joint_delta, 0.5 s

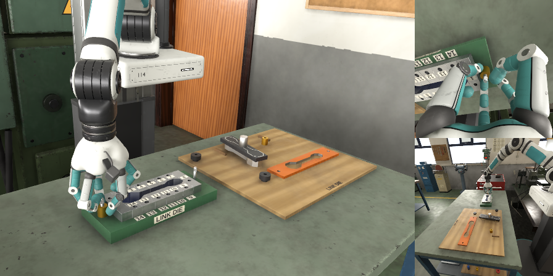R joints 39 51 81 0 49 121, 549 -387 48, -1 1 -100, -94 -34 0, 24, tips 0 -16 148, 26 -8 108, 13 19 146, -12 18 146, -25 -9 108. Torso joints 742. Base. Camera 1150 -684 457, -68 64 -36, 67 74 6

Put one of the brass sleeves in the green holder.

R499480507500512501505t500493499i500500500m501500500r499500500l500500500 B500500500
